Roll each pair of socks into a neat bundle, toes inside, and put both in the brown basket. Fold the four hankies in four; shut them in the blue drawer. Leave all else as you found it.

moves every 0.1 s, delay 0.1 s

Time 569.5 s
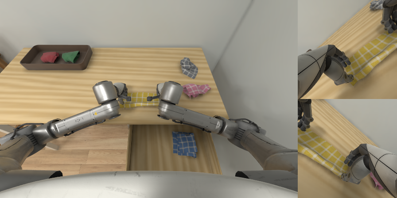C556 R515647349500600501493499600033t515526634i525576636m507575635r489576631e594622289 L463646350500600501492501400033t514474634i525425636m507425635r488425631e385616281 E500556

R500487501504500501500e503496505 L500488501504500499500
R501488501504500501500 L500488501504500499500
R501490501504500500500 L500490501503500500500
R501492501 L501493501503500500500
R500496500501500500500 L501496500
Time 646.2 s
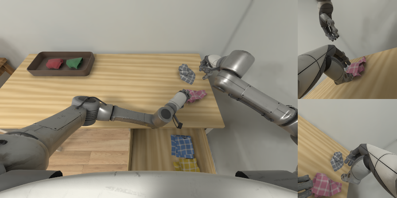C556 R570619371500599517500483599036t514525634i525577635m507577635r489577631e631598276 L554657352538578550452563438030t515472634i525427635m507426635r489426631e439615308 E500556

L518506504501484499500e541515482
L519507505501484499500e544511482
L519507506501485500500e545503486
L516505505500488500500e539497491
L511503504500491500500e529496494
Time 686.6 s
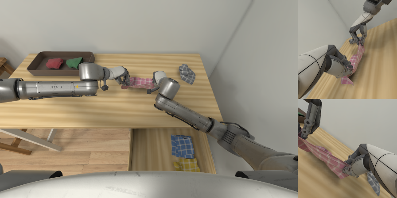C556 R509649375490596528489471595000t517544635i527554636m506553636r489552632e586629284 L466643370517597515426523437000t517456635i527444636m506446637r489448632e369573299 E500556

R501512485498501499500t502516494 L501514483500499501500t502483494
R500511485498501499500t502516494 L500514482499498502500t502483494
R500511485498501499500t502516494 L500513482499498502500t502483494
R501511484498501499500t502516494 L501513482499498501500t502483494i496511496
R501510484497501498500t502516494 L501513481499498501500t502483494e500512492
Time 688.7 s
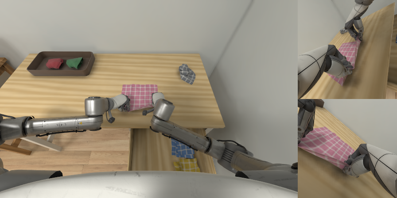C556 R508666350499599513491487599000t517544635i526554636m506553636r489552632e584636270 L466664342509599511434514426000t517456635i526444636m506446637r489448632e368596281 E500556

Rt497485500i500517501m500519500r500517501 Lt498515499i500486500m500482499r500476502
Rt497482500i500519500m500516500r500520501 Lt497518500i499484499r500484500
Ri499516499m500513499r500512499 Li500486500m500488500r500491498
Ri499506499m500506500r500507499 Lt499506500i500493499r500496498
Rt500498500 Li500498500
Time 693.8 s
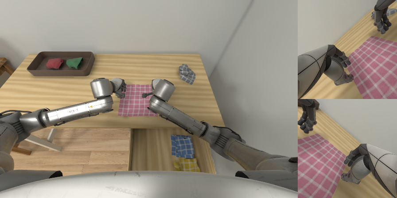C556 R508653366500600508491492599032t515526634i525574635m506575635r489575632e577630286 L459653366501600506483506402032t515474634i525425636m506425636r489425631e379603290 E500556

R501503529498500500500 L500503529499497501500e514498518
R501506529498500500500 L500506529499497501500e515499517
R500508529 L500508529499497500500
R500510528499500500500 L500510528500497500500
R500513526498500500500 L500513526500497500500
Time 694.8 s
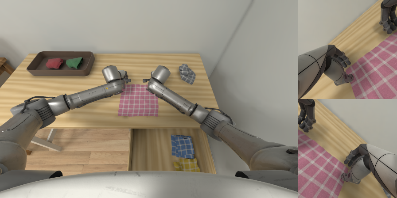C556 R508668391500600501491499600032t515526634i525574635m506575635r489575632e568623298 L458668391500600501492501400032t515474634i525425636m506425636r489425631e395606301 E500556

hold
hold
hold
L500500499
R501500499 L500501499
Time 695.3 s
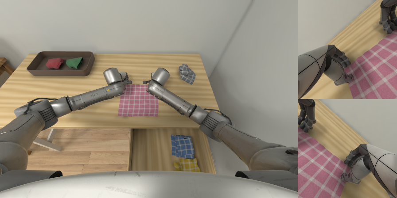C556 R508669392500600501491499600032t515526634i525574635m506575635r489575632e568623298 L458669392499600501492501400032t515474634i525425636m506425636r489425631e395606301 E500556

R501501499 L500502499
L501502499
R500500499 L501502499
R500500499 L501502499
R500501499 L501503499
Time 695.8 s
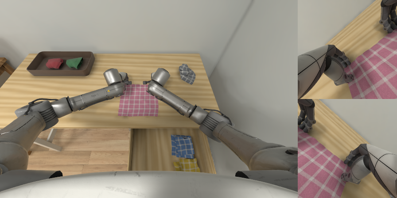C556 R508670392500600502491499600032t515526634i525574635m506575635r489575632e568623298 L458671392499600502492502400032t515474634i525426636m506426636r489425631e396607301 E500556

hold
R501501500 L501502499t500499501m500499500
R501501500
Rt500501500
Lt500499500
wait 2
R501502499t501504500i500497500m500496500r500496500 L501502498t501495500i500504500m500504500r500503500
R501502498t501505500i500496500m500495500r500494500 L501502497t501494500i500505500m500506500r500505500
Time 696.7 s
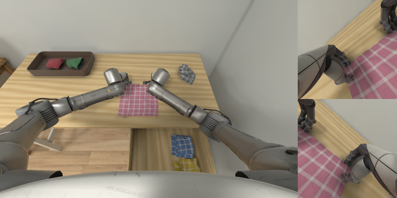C556 R508670392500600501491499600032t515526634i525574635m506575635r489575632e568623298 L458671392499600501492501400032t515473635i525426636m506425636r489425631e396607301 E500556

R501502497i500496500m500495500 L501502496t501494500i500506500
R501502497t501505500i500496500m500495500r500494500 Lt501494500i500506500m500506500r500505500
R501502496t501505500i500496500m500495500r500494500 L501503497t501494500i500506500m500506500r500505500
Ri500496500m500494500r500494500 L501503496t501493500i500506500m500506500r500505500
R500502497t501504500i500496500m500494500r500494500 L501502496t501493500i500506500m500506500r500505500
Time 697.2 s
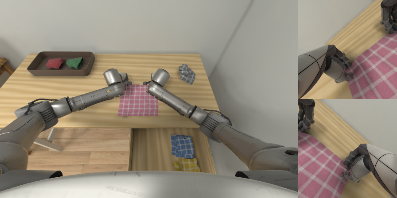C556 R508670391500600501491499600019t516532634i525568635m506566636r489566632e568624298 L458670391499600501491501400017t515468635i525435636m506434636r489433631e395607301 E500556

R500502496t501505500i500496500m500494500r500494500 L501502497t501493500i500506500m500506500r500505500
R501502496i500496500m500494500r500494500 L501503497t501493499i500506499m500506499r500505500
R501502496t501504500i500495500m500494500r500494500 L501503497t501491499i500506499m500506499r500505500
R501502497t501504500i500495500m500494500r500494500 L501502497t501492499i500506500m500506500r500505500
R501502497t501504500i500495500m500494500r500494500 L501502497t501493499m500505500r500505500
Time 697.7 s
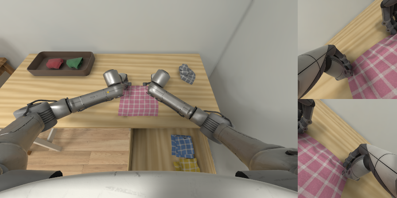C556 R508670390500600502491498600005t517538634i525561635m506557636r489557632e569625297 L458670390500600501491501400000t517460635i525444635m506443635r489440631e394607300 E500556

R501502497t501504500i500495500m500495500 L500502497t501493499i500505499m500505500r500505500
Rt501505500i500495500 Lt501492500r500505500
Rt501506500i500494500m500499500 Lm500502499r500505500
Rt501504499m500498499 L500503498t501492497i499503499m500504498
Rt501509497i498495498m500496498 Lt502487495i497507497m499506497
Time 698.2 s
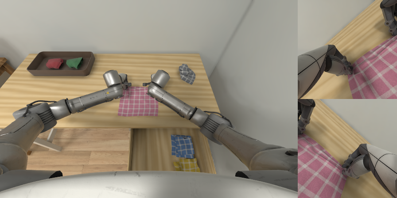C556 R508670389500600502491498600000t517540635i526556636m507554636r489552632e569625296 L458670389500600502492502400000t517456636i526446636m507445637r489448632e394608299 E500556

R501502498t502515495i498493497m499494497 Lt502481493i497510496m499508497
Rt502519494i498492497m499493497 Lt502481493
Rt502519494i498492497 Lt502481493
Rt502519494 L500503499t502482493
Rt502519494 Lt502483494
Rt502518494 Lt502483494m500506497
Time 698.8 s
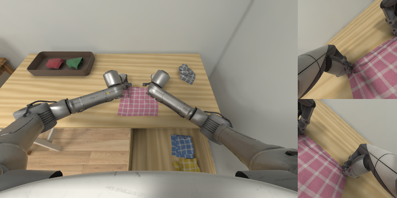C556 R508670389500600502491498600000t517541635i525553635m506553636r489552632e569625296 L458670389499600502492502400000t518454635i527447635m507448636r489449631e394608299 E500556

Rt502518494 Lt502483494
R502501498t502518494 L500502497t502483494
R502499497t502518494 L500500496t502483494
R502495494501500501500t502518494 L500496494501500499500t502483494
R501491492502500501500t502518494 L499492491502500499500t502483494
R501489490502500500500t502518494 L500488489503500500500t502483494i496510496
R501489490502500500500t502518494 L501487490503500500500t502484494
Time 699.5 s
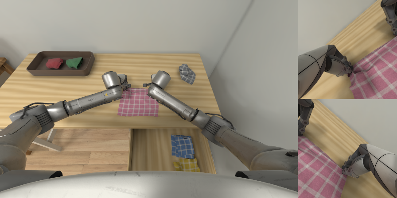C556 R508667385500600504491496600000t517541635i525553635m506553636r489552632e571626293 L458668385500600504491504400000t518453635i527446636m507451635r489449631e391608296 E500556

R501489491503500501500t502518494 L500488491502500500500t502485494
R501489491t502518494 L500489491502500499500t502485494
R501491492502500500500t502518494 L501490492502500499500t502485494
R500493494t502518494 L501492493t502484494
R500495496501500500500t502518494 L500495495t500501500i499500500m500494501r500496500
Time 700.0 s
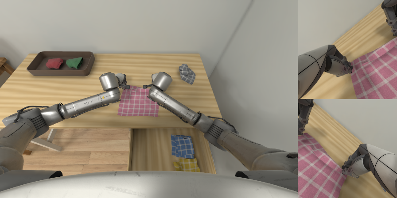C556 R508662382499600508491492599000t517541635i525553635m506553636r489552632e573628291 L458662382501600508492508401000t518453635i526446636m507451634r489449631e388608293 E500556

Rt502518494
Rt502518494
R501500499t502518494 Li499501499
Rt502518494 L501499499
Rt502518494 L501499499501500500500t500498499
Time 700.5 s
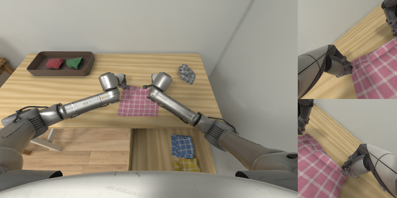C556 R508662381499600508491492599000t517541635i525553635m506553636r489552632e573628290 L458662381501600508492508401000t518455635i525444636m506446635r489445631e388608293 E500556

Rt502518494 Lt500497499i499502499
Rt502518494 Lt500497499m500500499
Rt502518494 Lt500496499i499503499m500501500
Rt502518494
Rt502518494
Rt502518494 Lt500498499i500502499
Rt502518494 Lm500499500
Rt502518494
Rt502518494 Lt501497499m500500499
Rt502518494 Lt501496499i499503500m500501500
Rt502518494 Li499503499
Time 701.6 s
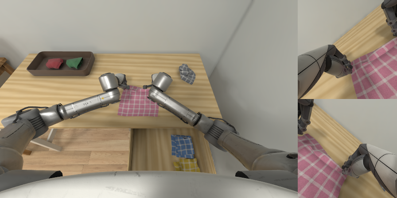C556 R508662381499600508491492599000t517541635i525553635m506553636r489552632e573628290 L458662381501600508492509401000t518454634i526444636m506446635r489445631e388608293 E500556

Rt502518494 Li499503499
Rt502518494 Lt500498499i499502499m500499500
Rt502518494 Lm500499500
Rt502518494 Lt501497499m500500499
Rt502518494 Lt501496499i499503499m500501500
Rt502518494
Rt502518494
Rt502518494 Lt501497499
Rt502518494 Li500502499
Rt502518494
Rt502518494
Rt502518494 Li499503499
Rt502518494
Rt502518494
Rt502518494
Rt502518494
Rt502518494
Rt502518494
Rt502518494
Rt502518494
Rt502518494
Rt502518494
Rt502518494
Rt502518494
Rt502518494
Rt502518494
Rt502518494
Rt502518494
Rt502518494
Rt502518494 Li500502500
Rt502518494
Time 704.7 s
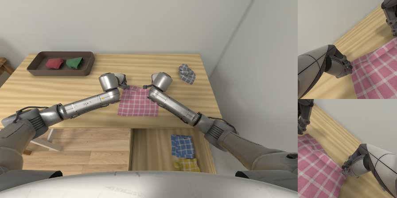C556 R508662381499600508491492599000t517541635i525553635m506553636r489552632e573628290 L458662381501600508492509401000t518455634i525444636m506446635r489445631e388608293 E500556

Rt502518494 Li500502499
Rt502518494 Lt500498499
Rt502518494 Lm500499500r500499500
Rt502518494 Lt499504500i500496501m500494501r500494500
Rt502518494 Lt498514500i500487501m500483502r500485501
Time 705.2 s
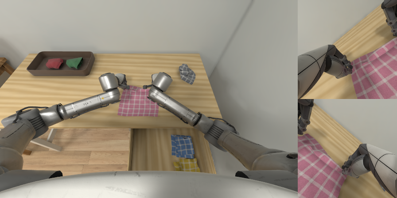C556 R508662381499600508491492599000t517541635i525553635m506553636r489552632e573628290 L458662381501600508492509401000t518455634i526443636m506445635r489443631e388608293 E500556

Rt502518494 Lt497520500i501483500m500481500r500482500
Rt502518494 Lt497517500i500481500m500486499r500488499
Rt502518494 Li499489499m500491499r500491499
Rt502518494 Lt500503500i498496499r500495500
Rt502518494
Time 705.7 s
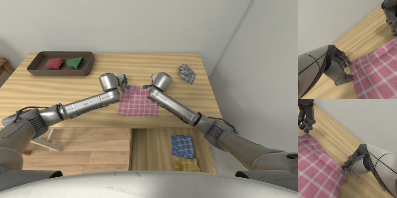C556 R508662381499600508491492599000t517541635i525553635m506553636r489552632e573628290 L458662381501600508492509401036t514475634i525423636m506424635r489424631e388608293 E500556

Rt502518494
Rt502518494
Rt502518494
Rt502518494 L502499502499500500500
Rt502518494 L503499506498501501500
Rt502518494 L505500510497501501500
Rt502518494 L507501513496502501500
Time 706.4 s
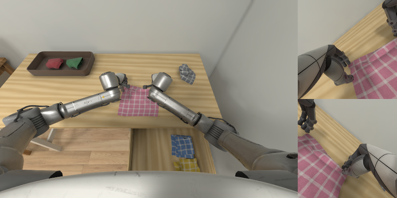C556 R508662382499600508491492599000t517541635i525553635m506553636r489552632e573628290 L459662383501600506491506401036t514475634i524423635m506423635r489423631e390607296 E500556

Rt502518494 L507503513496502501500
Rt502518494 L505505511496502501500e511493515
Rt502518494 L503509507e509497510
Rt502518494 L502511504e509502504
Rt502518494 L502511501
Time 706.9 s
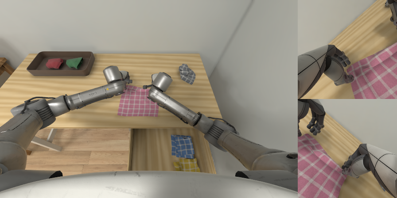C556 R508662381499600508491492599000t517541635i525553635m506553636r489552632e573628290 L461666389500600500488500401036t514475634i524423635m506423635r489423631e395605301 E500556

Rt502518494 L501508500
Rt502518494
Rt502518494
Rt502518494
Rt502518494
Rt502518494
Rt502518494 L500500499
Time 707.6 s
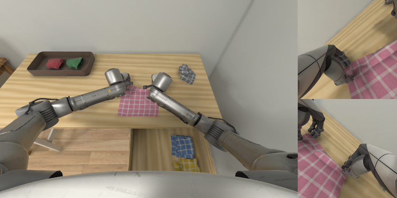C556 R508662381499600508491492599000t517541635i525553635m506553636r489552632e573628290 L461669389500600500488500401036t514475634i524423635m506423635r489423631e396607301 E500556

Rt502518494 L500501499
Rt502518494 L501501499
Rt502518494
Rt502518494 L500501499
Rt502518494 L500502499
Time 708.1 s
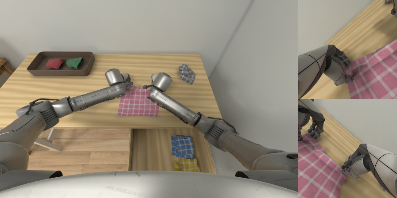C556 R508662381499600508491492599000t517541635i525553635m506553636r489552632e573628290 L461670390500600500488500401036t514475634i524423635m506423635r489423631e396607301 E500556

Rt502518494 L501502499
Rt502518494 L501502499
Rt502518494
Rt502518494 L500503499i501500500
Rt502518494
Rt502518494
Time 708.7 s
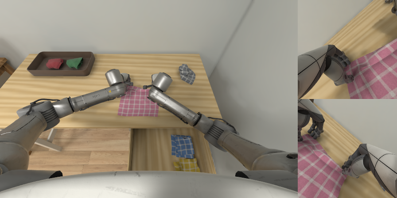C556 R508662382499600508491492599000t517541635i525553635m506553636r489552632e573628290 L461671390500600500488500401036t514476634i525424635m506423635r489423631e396607301 E500556

Rt502518494
Rt502518494
Rt502518494 Lt500498500i500501500m500502500r500502500
Rt502518494 L501502497t501495500i500504500m500505500r500505500
Rt502518494
Rt502518494 L501502497t501495500i500504500m500505500r500505500
Rt502518494 L501502497t501495500i500504500m500505500r500505500
Rt502518494 L501502496i500504500m500505500r500505500
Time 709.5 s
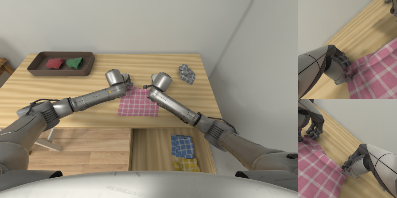C556 R508662382499600508491492599000t517541635i525553635m506553636r489552632e573628290 L461671389500600500488500401026t515471634i525429635m506430635r489430631e396608301 E500556

Rt502518494 Lt501496500i500504500m500505500r500505500
Rt502518494 L501502497t501496500i500504500m500505500r500505500
Rt502518494 L501502496t501496500i500504500m500505500r500505500
Rt502518494 L501502496t501495500i500504500m500505500r500505500
Rt502518494 L501502497t501496500i500504500m500505500r500505500
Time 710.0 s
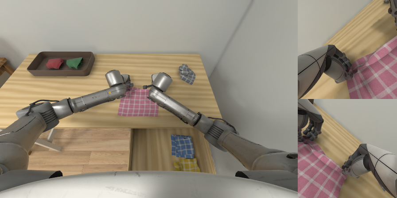C556 R508662382499600508491492599000t517541635i525553635m506553636r489552632e573628290 L462671388500600500488500401013t516466634i525435635m506437635r489438631e396608300 E500556

Rt502518494 L501502497t501496500i500504500m500505500r500505500
Rt502518494 L502502496t501495500i500504500m500505500r500505500
Rt502518494 Lt501495500i500505500m500505500r500505500
Rt502518494 L501503497t501495500i500505500m500505500r500505500
Rt502518494 Lt501495500i500505500m500506500r500505500
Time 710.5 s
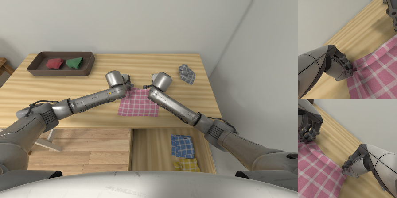C556 R508662382499600508491492599000t517541635i525553635m506553636r489552632e573628290 L462671387500600500488500401001t517461635i525442635m507444636r489445632e396608300 E500556

Rt502518494 Lt501494500i500505500
Rt502518494 L501503498t501494500i500505500
Rt502518494 L501503498t501496499i499502499
Rt502518494 L500503498t501489497i498505498m500505498
Rt502518494 Lt502483494i498508497m499506497
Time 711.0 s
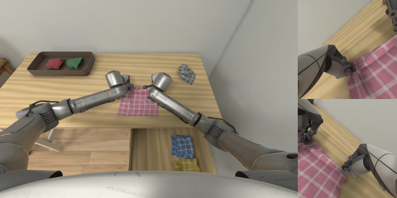C556 R508662382499600508491492599000t517541635i525553635m506553636r489552632e573628290 L462671387500600500488500401000t517460636i525447635m507447636r489449632e396608300 E500556

Rt502518494 L500502498t502480493i498509497m499506497
Rt502518494 Lt502480493
Rt502518494 Lt502480493
Rt502518494 Lt502481493
Rt502518494 L500499499t502481493
Rt502518494 L500497497501500500500t502481493
Rt502518494 L499495495502500500500t502481493
Rt502518494 L499491492503500499500t502481494
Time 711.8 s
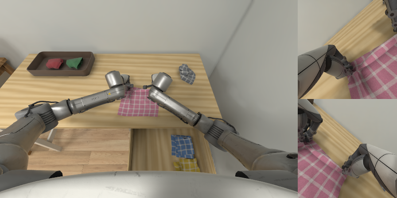C556 R508662381499600508491492599000t517541635i525553635m506553636r489552632e573628290 L462670386500600501488501401000t517458635i526446636m506451635r489449632e394608298 E500556

Rt502518494 L498487490503500499500t502482494
Rt502518494 L498485490504500500500t502482494
Rt502518494 L499485491504500500500t502482494
Rt502518494 L499488493503500499500t502482494
Rt502518494 L499491495t502482494
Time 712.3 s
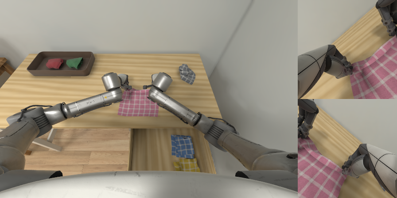C556 R508662381499600508491492599000t517541635i525553635m506553636r489552632e573628290 L461663382501600508488508401000t517457635i526445636m506451634r489449632e390609294 E500556

Rt502518494 L500496496501500500500t502482494
Rt502518494 L501498498t502482494
Rt502518494 Lt502482494
Rt502518494 Lt502482494
Rt502518494 Lt502482494
R500498498t502518494 L501499498t502482494
R500496496501500500500t502518494 L500497496t502483494
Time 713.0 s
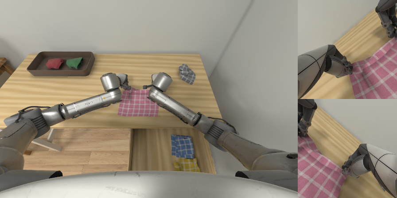C556 R508662381499600508491492599000t517541635i525553635m506553636r489552632e573628290 L461662381501600509488509401000t517457635i526444636m506451635r489449632e389609293 E500556

R501494494502500500500t502518494 L500495494501500500500t502483494
R501491490503500500500t502518494 L500493491503500500500t502483494
R500488487503500501500t502518494 L500491489504500500500t502483494
R500487486504500501500t502518494 L500491488504500499500t502483494
R500489485504500500500t502518494 L500492487504500499500t502483494e493501492
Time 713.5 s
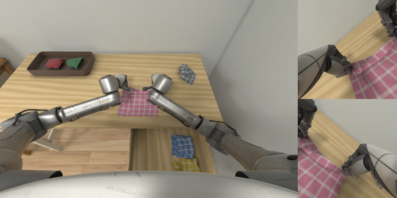C556 R508657377498599514491486599000t517541635i525553635m506553636r489552632e575630286 L460658377502599514488514402000t517457635i526444636m506451635r489449632e386610289 E500556

R500491484504500500500t502518494 L500493486504500500500t502483494
R499493484504500500500t502518494 L499495485504500500500t502483494
R499496482505500500500t502518494 L499497484505500499500t502483494
R499498481506500501500t502518494 L500498484506500499500t502483494
R500499481506500501500t502518494 L500499485506500500500t502483494
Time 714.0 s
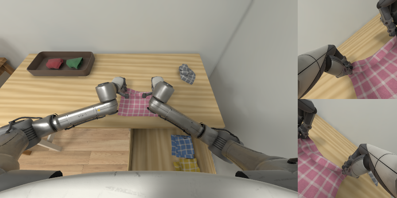C556 R507654368498597523491477597000t517541635i525553635m506553636r489552632e577634278 L460656369503597523488523403000t517457635i526444636m506451635r489449632e383613282 E500556

R500500481507500501500t502518494e507505483 L500500485506500500500t502483494
R500501481507500500500t502519494 L500500485506500499500t502483494
R501502481506500500500t502519494 L500500484507500499500t502483494
R501501481506500501500t502519494 L500500484507500499500t502483494
R499501481506499501500t502519494 L500500484506500499500t502483494e497506483
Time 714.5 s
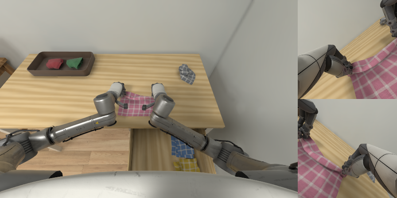C556 R507654359497594535492465593000t517541635i525553635m506553636r489552632e581638267 L460656362504594534489535407000t517457635i526444636m506451635r489449632e381618271 E500556

R500503482506500500500t502519494 L500501485506500499500t502483494e497505484
R500505482506500501500t502519494 L500503485506500499500t502483494
R500506482505500501500t502519493 L500504486505500500500t502483494
R500507483505500500500t502519493 L500505486505500500500t502483494
R500509484505500500500t502519493 L499507486505500499500t502483494
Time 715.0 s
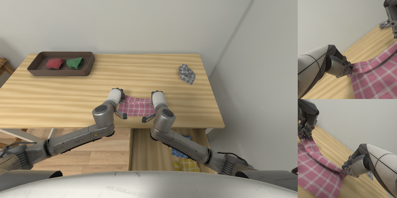C556 R507657350496589544492455589000t517541636i525553635m506553636r489552632e583640257 L459658355505590544489544411000t517457635i526444636m506451635r489449632e380621261 E500556

R500510485505500501500t502519493e506502486 L499507487505500499500t502483494
R500508488504500501500t502519493e505501490 L500505490504500500500t502483494
R501506492t502519494i498491497 L501504492t502483494
R500503496501500500500t502519494 L501502496501500500500t502483494
R500501498t502519494 Lt502483494
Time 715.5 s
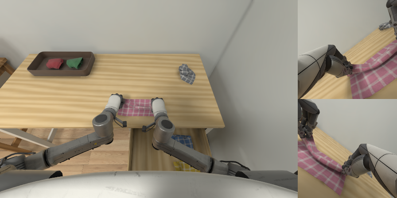C556 R506660345496587550492450586000t517541635i526553636m506553637r489552632e584641251 L459661351506587549490549414000t517456635i526444636m506451635r489449632e381623255 E500556

Rt502519493 L500499499t502483494
R501499499t502518493 Lt502483494
Rt502518493 Lt502483494
Rt502518493 Lt502483494
R501500500t502519494 Lt502483494
R502500500t502519494 Lt502483494
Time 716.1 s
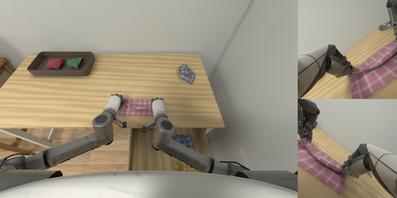C556 R507661345496587550492450586000t517541635i526553635m506553636r489552632e584641251 L459661351506587549490549414000t517456635i526444636m506451635r489449632e381623255 E500556

Rt502519494 Lt502483494
Rt502519493 Lt502483494
Rt502518493 Lt502483494
Rt502518493 Lt502483494
Rt502518493 Lt502483494
Rt502516494i497494497m500496497r500502500 Lt501486494i497509496m500500499r500498500
Rt500504497i499505500m500507499r500509500 Lt500498497i499498499m501490501r500491500
Rt498490499i500517501m500512498r500520500 Lt498513499i500485501m501482501r500480500
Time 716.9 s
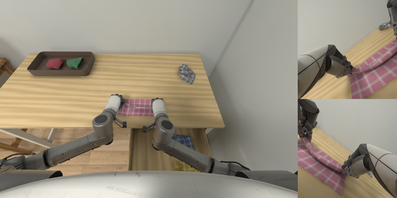C556 R507661345496587550492450586000t517542635i525555636m506555636r489554632e584641251 L459661351506587549490549414000t517456634i526443636m506449634r489446631e381623255 E500556

Rt497484500i500519501m500517500r500521500 Lt497518499i500482500m500480501r500483500
Rt497483501i500517500m500516501 Lt497518501i499484499m500485500r500491499
Rt499491500i500508499m500511501r500507500 Lt499509500m500490500r500492500
hold
hold
